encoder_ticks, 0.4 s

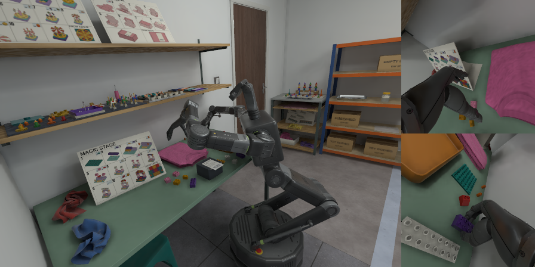R joints 62 88 -52 53 128 -75 -96, 424 -684 19, 17 -15 -97, 64 77 0, 26, tips 15 24 124, 23 65 125, 6 66 125, -10 40 64, -21 39 57. L joints 117 13 -76 91 69 -98 74, 546 -21 219, 0 0 -100, -100 0 0, 96, tips 15 12 123, 21 -106 124, 4 -106 125, -13 -107 122, -28 -104 102. Torso joints 150. Base. Camera 277 1117 648, 10 -93 -34, -99 -8 -9
2749,3053,1459,2653,3503,1199,955,26,15,24,124,23,65,125,6,66,125,-10,40,64,-21,39,57,3384,2200,1182,3089,2829,927,2890,96,15,12,123,21,-106,124,4,-106,125,-13,-107,122,-28,-104,102,150,0,0,2048

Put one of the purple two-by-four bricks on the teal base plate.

2758,3075,1470,2697,3481,1215,1016,10,19,58,111,21,47,119,6,50,118,-10,40,59,-20,40,54,3384,2200,1182,3089,2830,927,2890,96,15,12,123,21,-106,124,4,-106,125,-13,-107,122,-28,-104,102,150,0,0,2048
